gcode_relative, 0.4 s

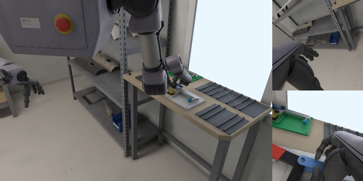R 564 -385 41, 22 19 -96, 53 -85 -4, 9, tips 16 28 109, 22 59 111, 5 45 62, -12 43 56, -28 40 51. L 180 300 116, 0 0 -100, -100 0 0, 96, tips 15 12 123, 26 -105 124, 5 -106 125, -16 -106 122, -40 -102 103. Base. Camera -571 -305 628, 86 14 -49, 16 -99 0

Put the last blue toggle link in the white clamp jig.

T1 G91 G1 X0.3 Y-0.3 Z-1.1 A0.0 B0.0 C0.0 S0.0
